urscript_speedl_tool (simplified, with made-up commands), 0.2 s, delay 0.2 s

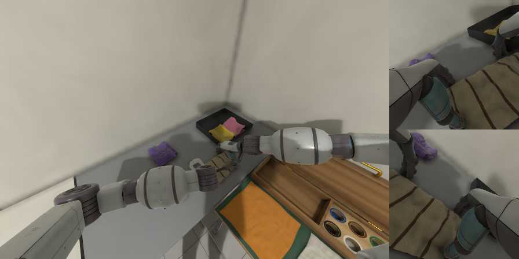R 197 685 495, 5 100 5, -61 -1 79, 92, tips 21 2 153, 30 114 154, 6 114 154. L 34 685 379, 14 98 11, 54 2 -84, 92, tips 21 -2 153, 30 -114 155, 6 -114 155. Base. Head -10 42. Camera 1514, 0 67 74, 100 0 0

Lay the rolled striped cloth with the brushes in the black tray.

right: speedl(in_tool([0.000, 0.000, 0.008, 0.00, 0.00, 0.00]), a=5)
right: rq_move(59)
right: set_thumb([0.000, 0.000, 0.000])
right: set_index([0.000, 0.000, 0.000])
right: set_middle([0.000, 0.000, 0.000])
left: speedl(in_tool([0.003, 0.002, 0.008, 0.00, 0.00, 0.00]), a=5)
left: rq_move(58)
left: set_thumb([0.000, 0.000, 0.000])
left: set_index([0.000, 0.000, 0.000])
left: set_middle([0.000, 0.000, 0.000])
set_base([0.000, 0.000, 0.00])
set_head([0.00, 0.00])
